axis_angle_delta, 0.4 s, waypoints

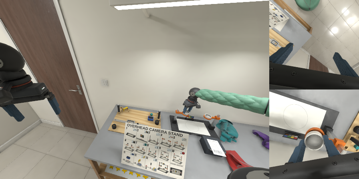R 606 -682 194, 2 4 -100, 0 100 4, 49. L 499 252 538, 0 0 -100, 0 100 0, 110. Base. Camera 147 -29 797, 83 -25 -50, -29 -96 0

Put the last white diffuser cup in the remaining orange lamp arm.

right position: 0.0 0.2 0.0; gripper: 3.9
left position: 0.0 0.0 0.0; rotation: -0.98 -0.19 -0.06 0.1
base: 0.0 0.0 0.0
